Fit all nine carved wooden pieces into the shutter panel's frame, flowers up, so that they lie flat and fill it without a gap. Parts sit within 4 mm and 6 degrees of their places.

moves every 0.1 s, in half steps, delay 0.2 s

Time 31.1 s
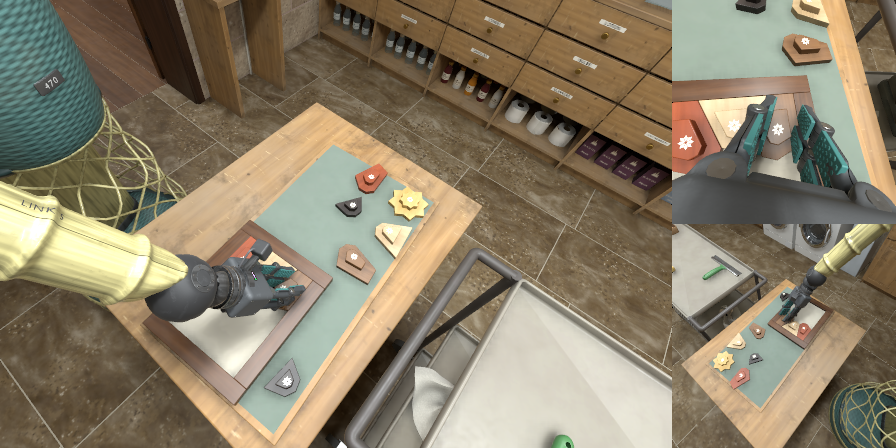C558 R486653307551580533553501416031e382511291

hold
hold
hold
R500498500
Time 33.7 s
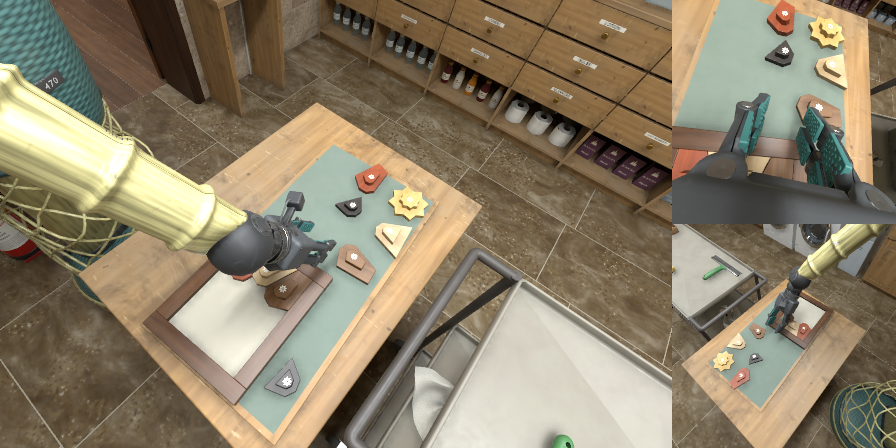C558 R503645334536579549580501440047e398512311

R553502588501464498500e562536573
R553504586502468500500e561538577
R546510575502474500500
R535516557501480498500
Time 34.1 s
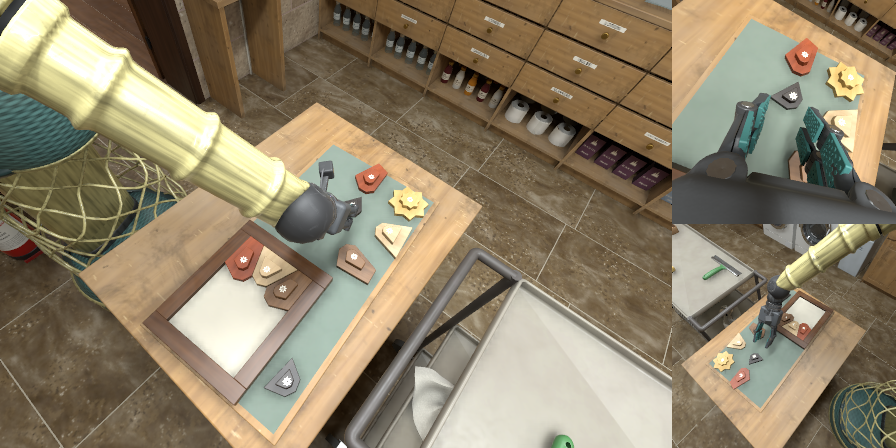C558 R513645351523579557593501462047e411520326

R523522533501488498500
R513522519500494500500
R504514509500496500500
hold
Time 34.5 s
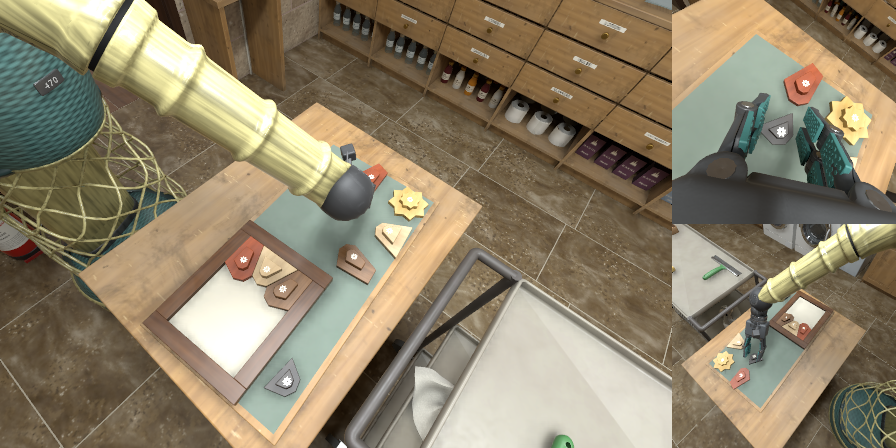C558 R520649362515578560597501475047e418528331

hold
hold
hold
R498502499500502500500
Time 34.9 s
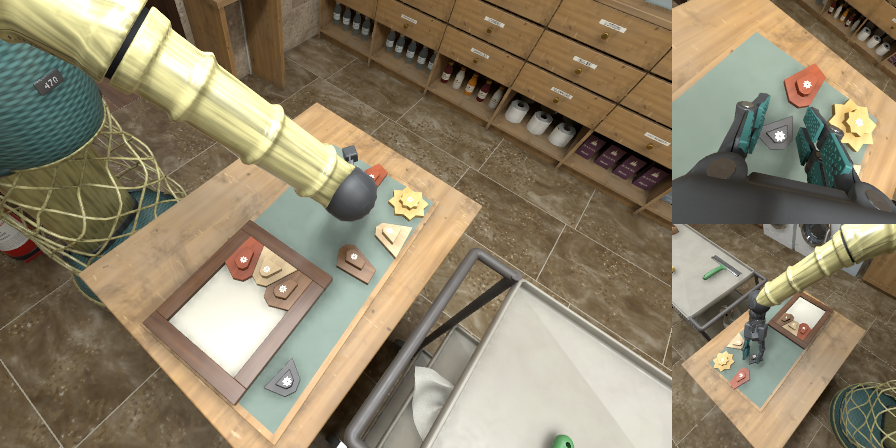C558 R520650362514578561597501476047e418528331

R497506497e501500506
R497510497e501500514
R498512500e504502517
R499510502e506502515
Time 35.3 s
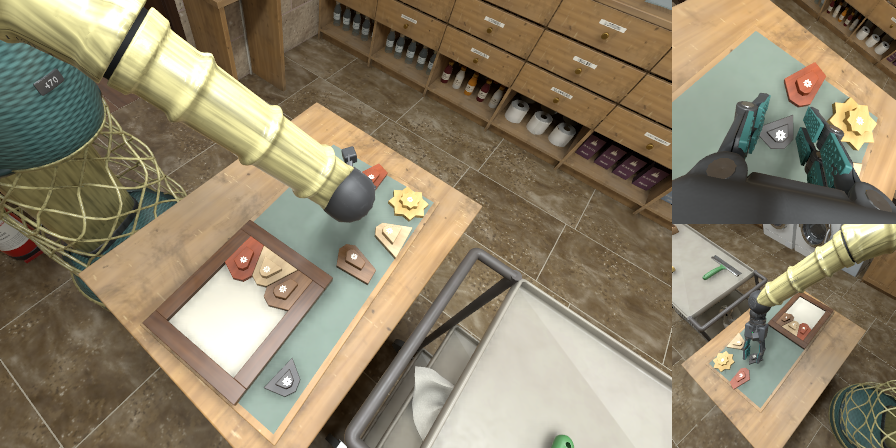C558 R520651362515578561597500475047e418528332

R500510500e504504507
R500512498e504508501
R500512500e502506500
R500508500e501504498
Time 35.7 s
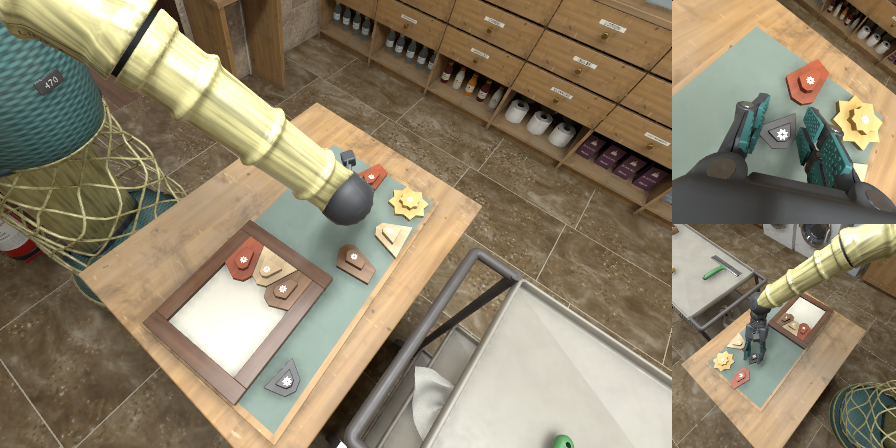C558 R520653362515578561597500475047e419529334

R500504502e502504500
Re500500502
hold
hold
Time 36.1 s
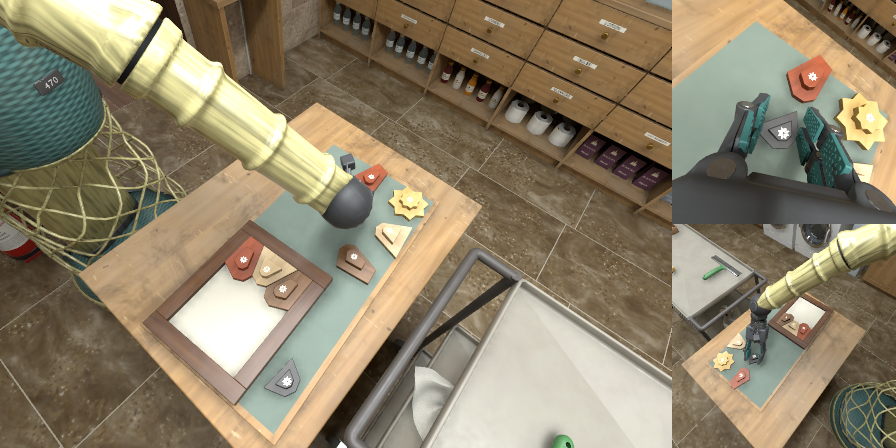C558 R520655362515578561597501475047e420530334

R498500500498500500460
R498500500498500500460
R500498502500500500460
R500500502500500500490
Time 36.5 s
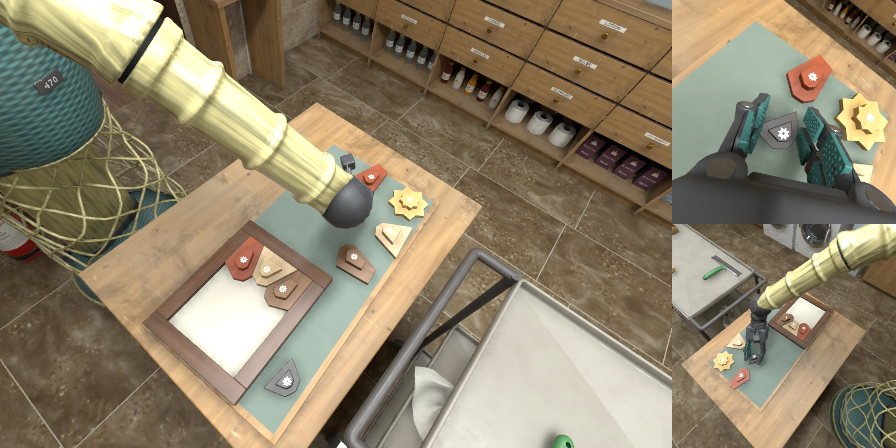C558 R520655362515579560597500475032e420530335

R500500500500500500490
R500500500500500500490
hold
hold
hold
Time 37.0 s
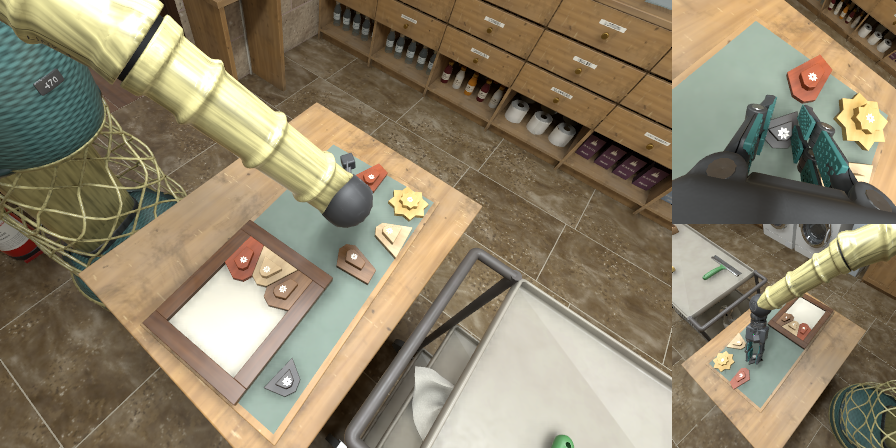C558 R520655362515579560597501475031e420530335

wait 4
R500502498
hold
hold
hold
R498484499500502500500
R498466499500506500500
R494454491500516500500
R490454486500526500500
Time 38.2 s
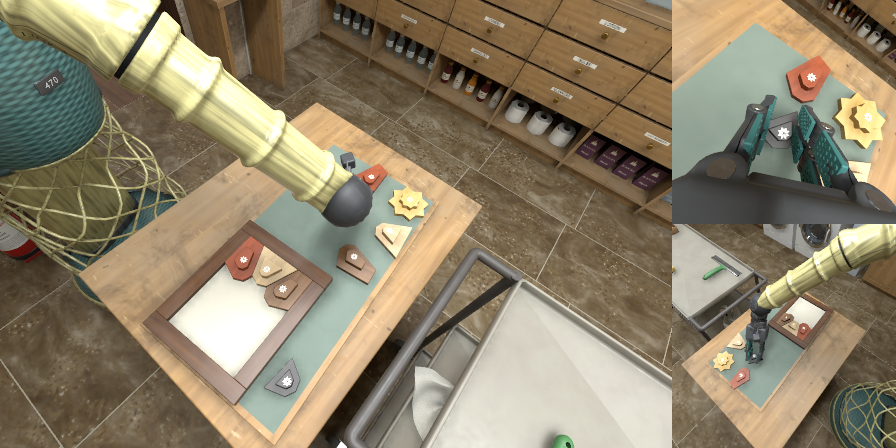C558 R520652361516578560596501473031e418527335

R485462475500534500500e460446487
R479472464500536500500
R476482461500536500500
R478488460500538500500
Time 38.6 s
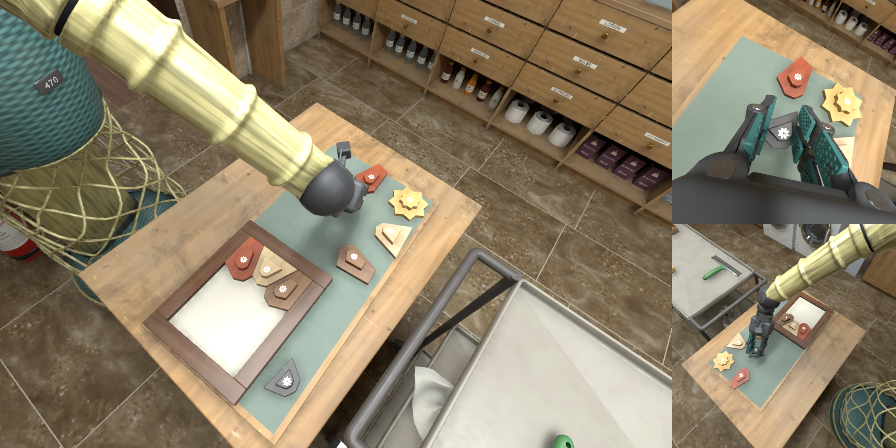C558 R516644356530578554587501451031e410516333

R479494464500538500500
R479498464498536500500
R478500462498536500500
R479500464500538500500
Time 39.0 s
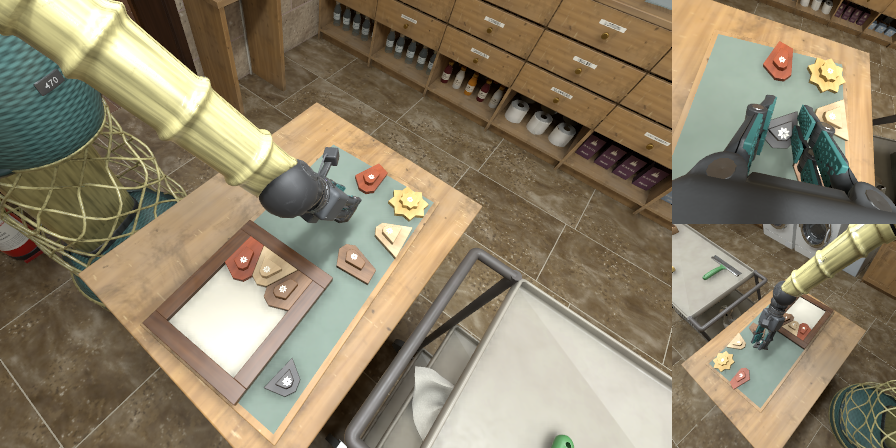C558 R512642348544578544570500429031e403508329

R481498466500538500500
R481498466498538500500
R481500468498538500500
R482500469500536500500
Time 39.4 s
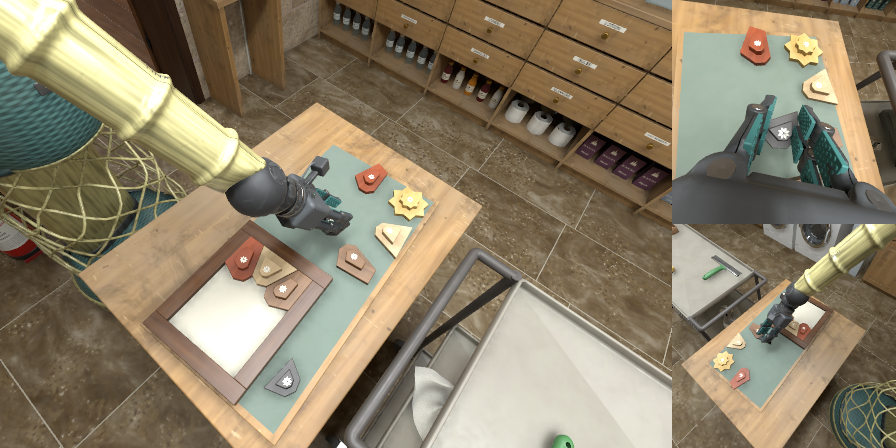C558 R507642340555579529547500412031e397504323

R481500468500536500500
R481500468500536500500e457542369
R481498468500538500500e459550380
R481498468500538500500
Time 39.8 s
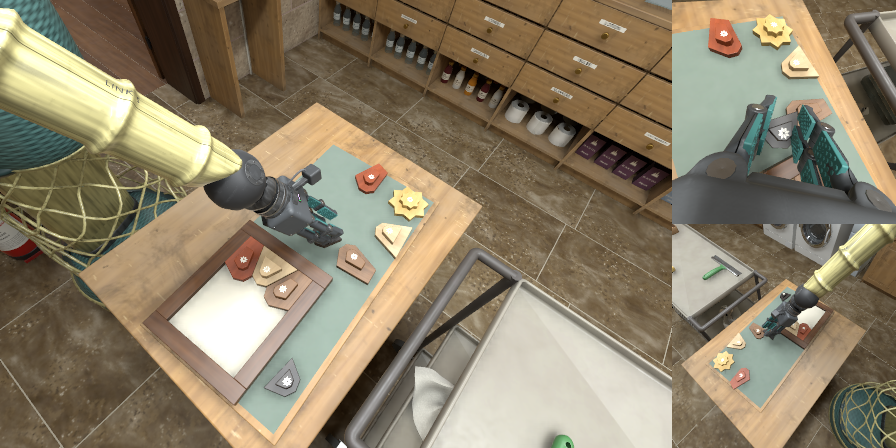C558 R503642332561579510517500401031e388509302

R482498469500536500500
R482498469500536500500
R481500466500538500500e493510479
R481500466500538500500e497508486
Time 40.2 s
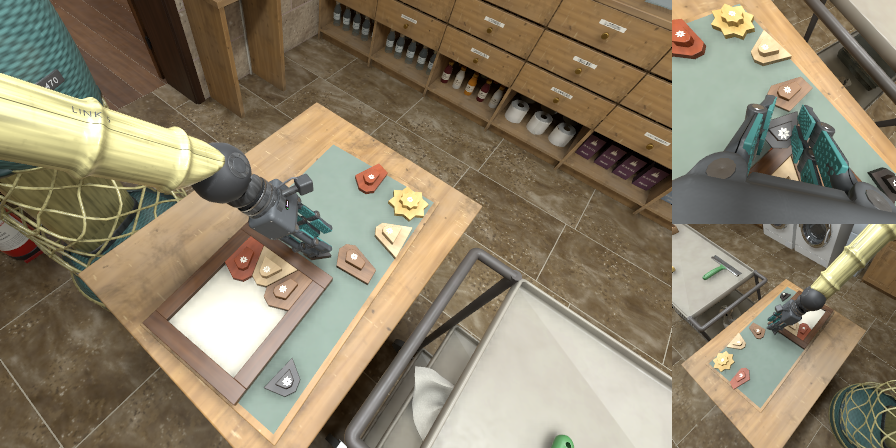C558 R499642325561579495492500400031e383514289

R481500466500538500500
R481500466498538500500
R481500468498538500500
R480500468500538500500e505496511
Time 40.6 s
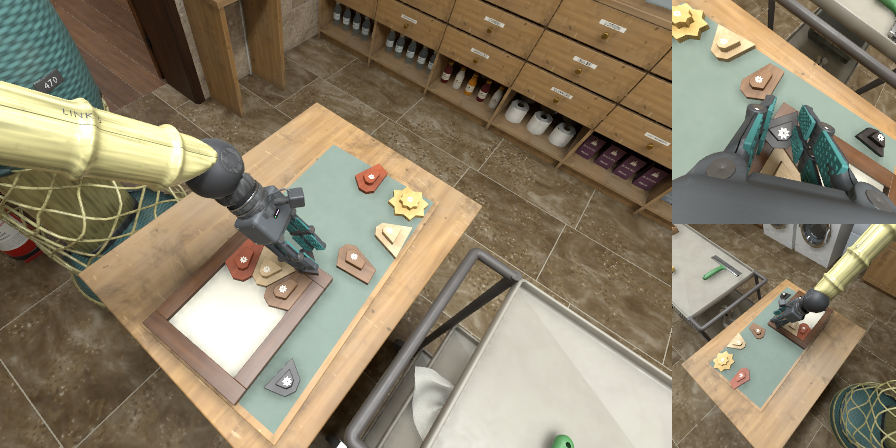C558 R494642316557579476460500408031e383515287

R479500466500538500500e504498509
R478500462498538500500e507496511
R478500462499538502500e507494513
R476500463500538502500e507496511
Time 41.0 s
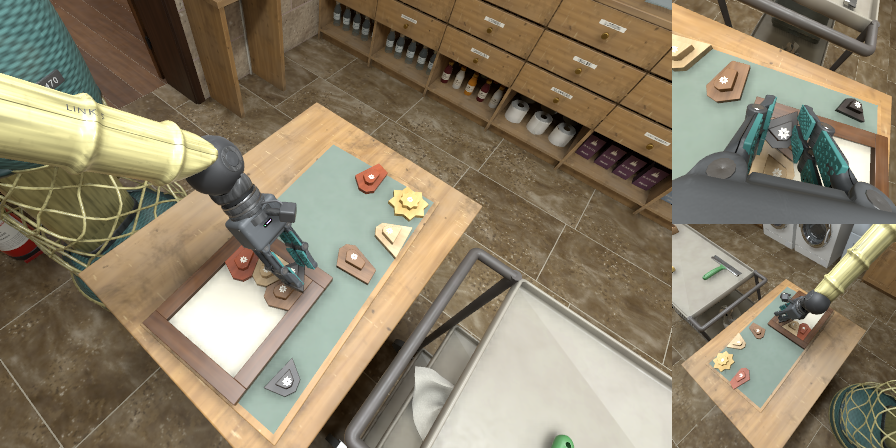C558 R490642309549579462439500421031e383514289

R475502459500538500500e506498509
R473504457498536500500e506500507
R473508457499536502500e507504502
R473512459500534502500e508508500
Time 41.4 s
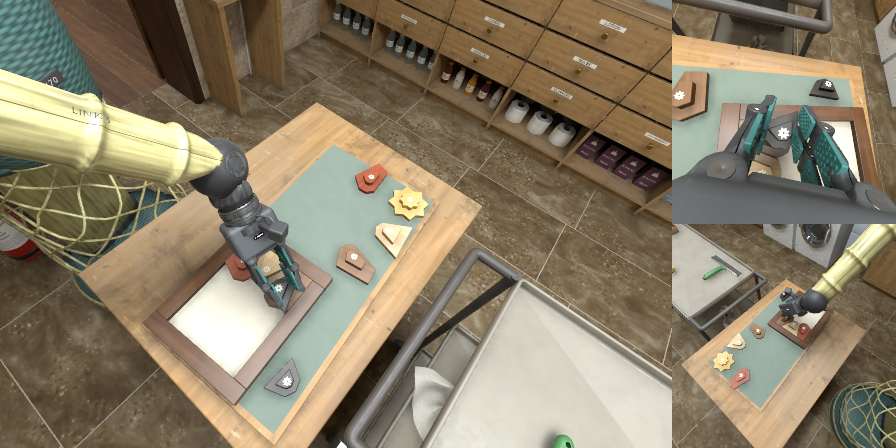C558 R484643299534579449417500444031e384514290

R479518466500530500500e513512501
R485522475500524500500
R491522488500514500500
R495518495500508500500
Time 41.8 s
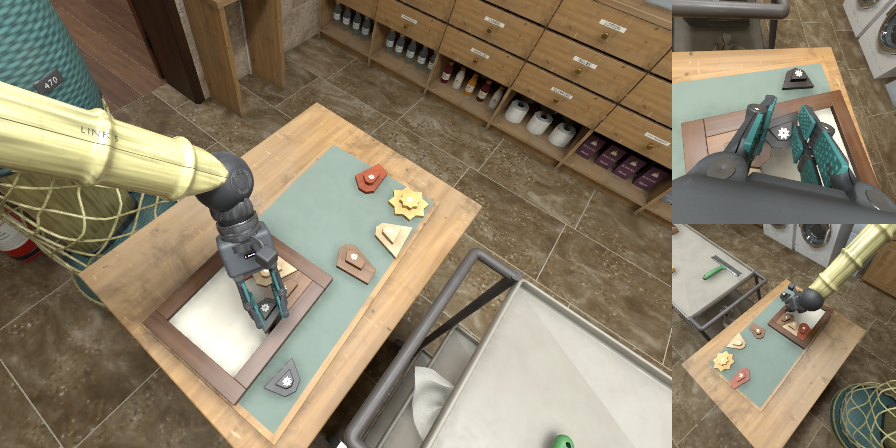C558 R480646293524579443408500461031e386516290

R498508499
hold
hold
hold
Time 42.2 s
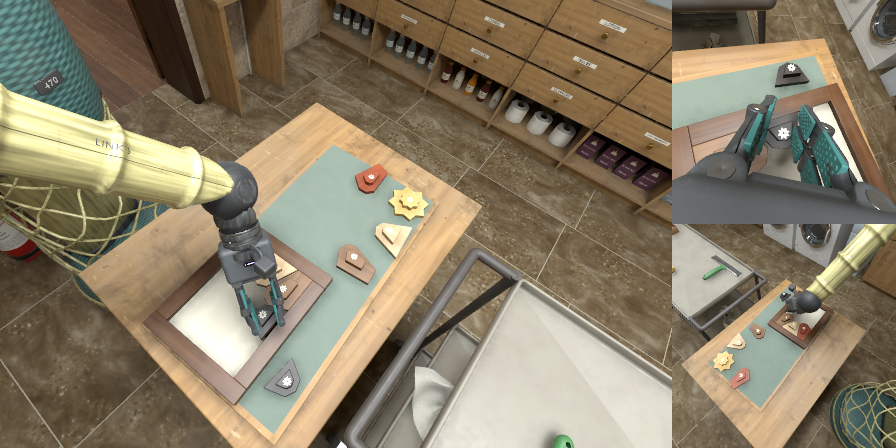C558 R479649292522579443407500464031e388517291

R500500502
R503500503
R503500505
hold
R500500502
R500504502
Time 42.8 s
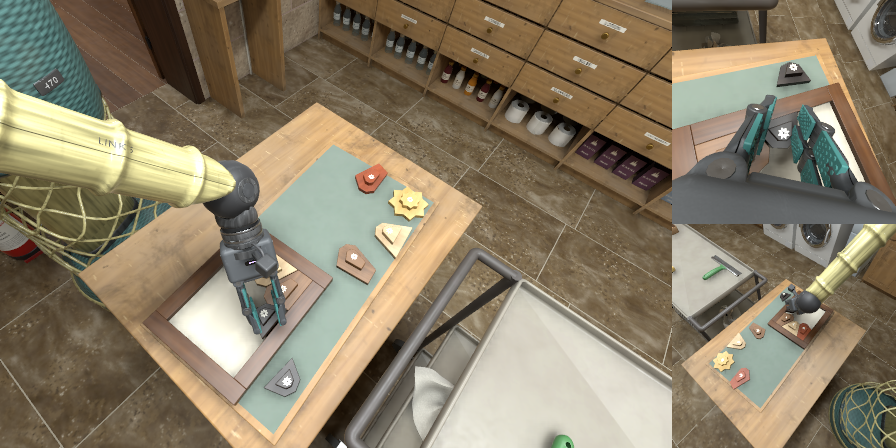C558 R479649293522579443407500464031e388517291

R500506502
R500508500
R500510500
R500510500
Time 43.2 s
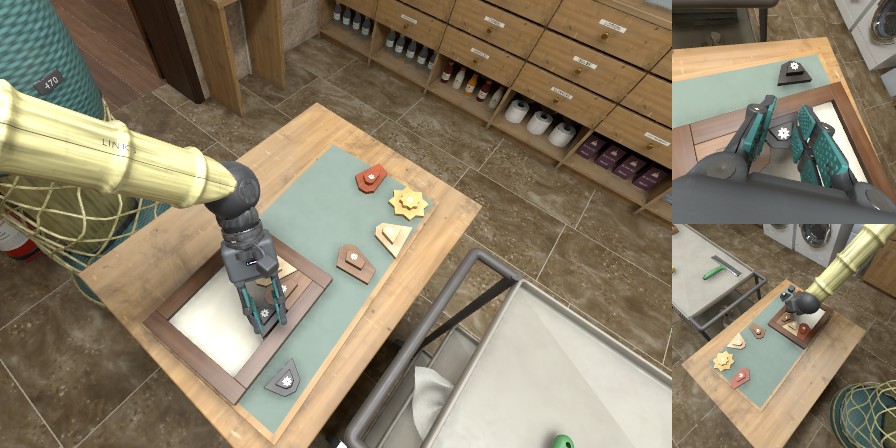C558 R480650293522579443407500464031e389518291

R500510502e503510495
R500508502
R502506500
R502502500500500498500
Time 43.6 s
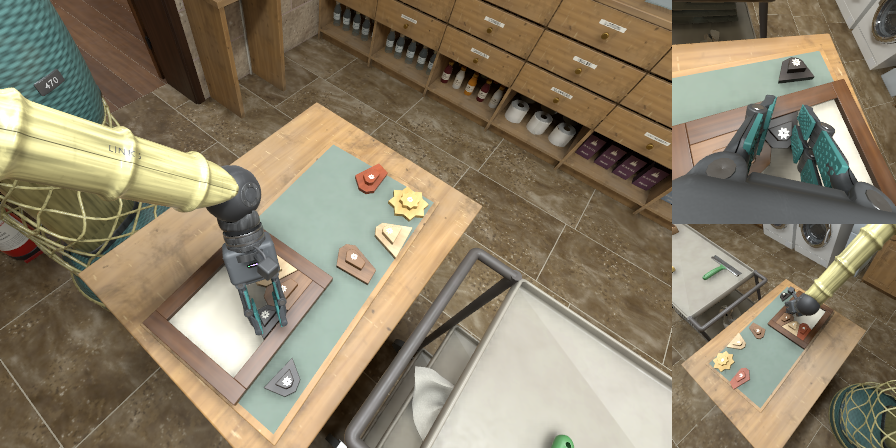C558 R480653293522579443407500464031e390520291

hold
hold
R500500500500500500510
hold
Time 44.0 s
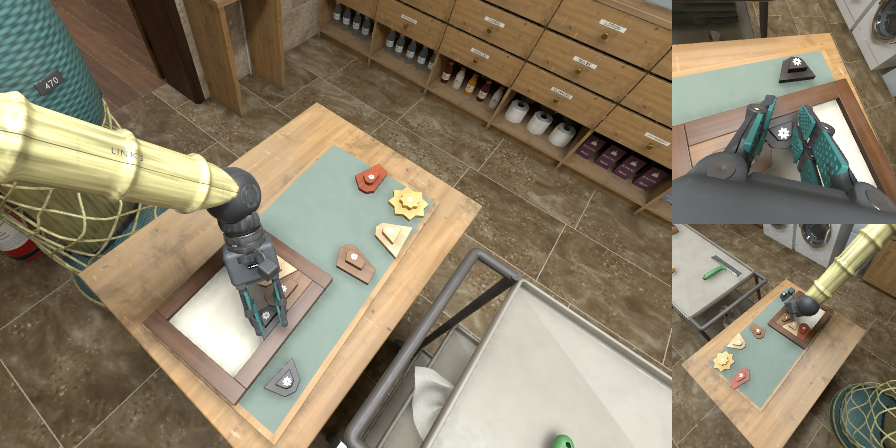C558 R480653293522579443407500464032e390520291

hold
R500498502
hold
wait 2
R500500500e504494509
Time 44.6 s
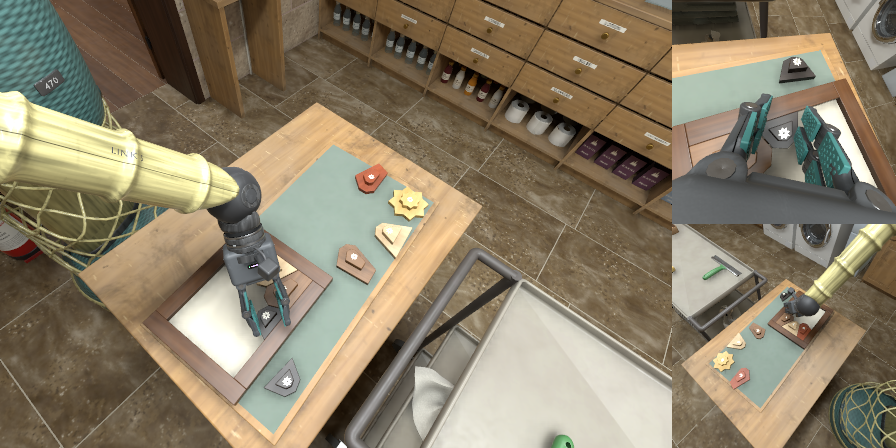C558 R480653293522579442407500464041e390520291

Re510482531
Re514472546
R498498500e515470552
Re516472554
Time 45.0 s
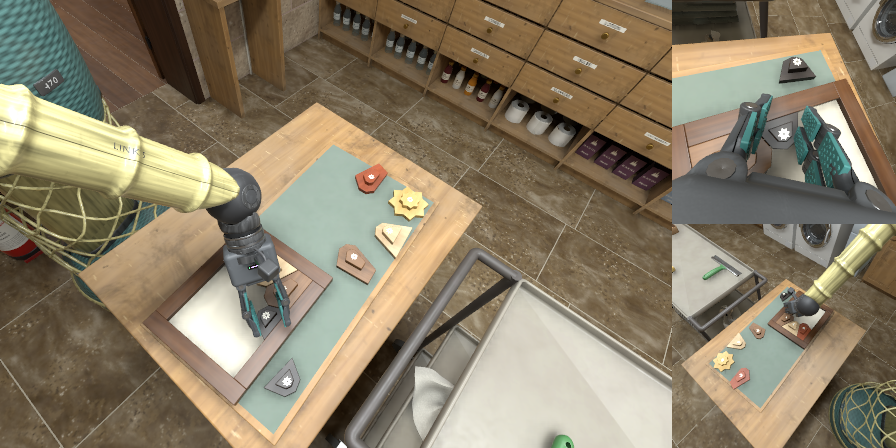C558 R480653293522579442407500464042e392517297

Re514476554
R500500500e514478554
R500492502500500502504e507478546
R501476506500496500500
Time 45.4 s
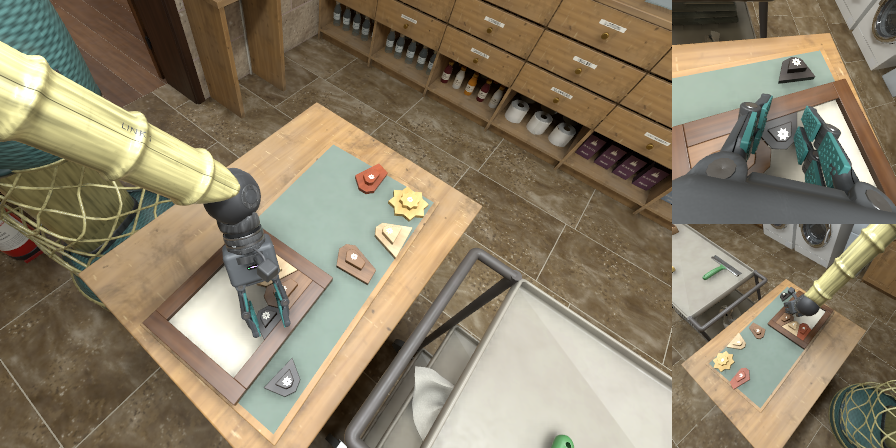C558 R480653292522579443407500464042e395511308

R508464515500488500500
R518460531500480500500
R528464547500472500500e485480508
R535478557500466500500e494488508
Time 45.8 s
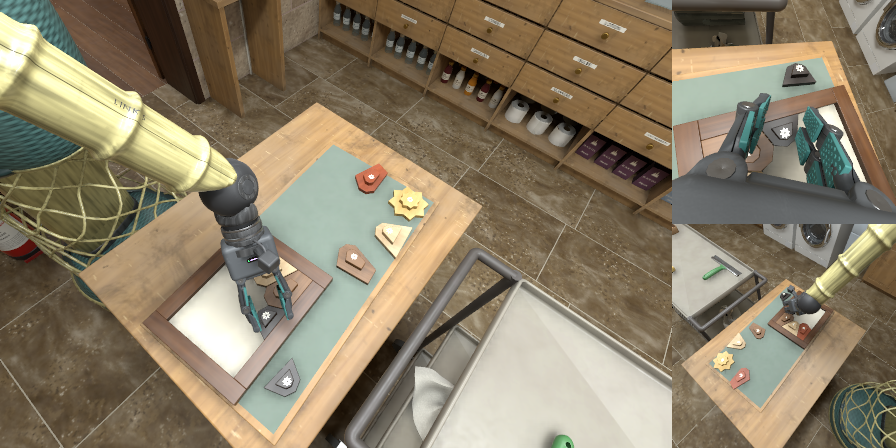C558 R482646296527579445410500456046e393505313

R536490559500464500500e500494508
R535496557500464500500e502500508
R535498555500464500500e503502503
R532498552500464500500e502502500
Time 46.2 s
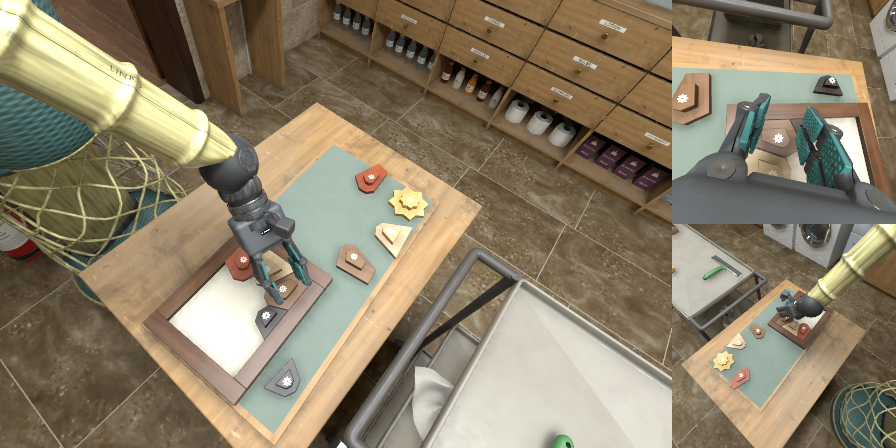C558 R490643308540579454425500434046e392504315

R529498550500462498500e501502496
R530500552500462498500e503506495
R532500552502462500500e502506493
R531500550502464500500e502508491
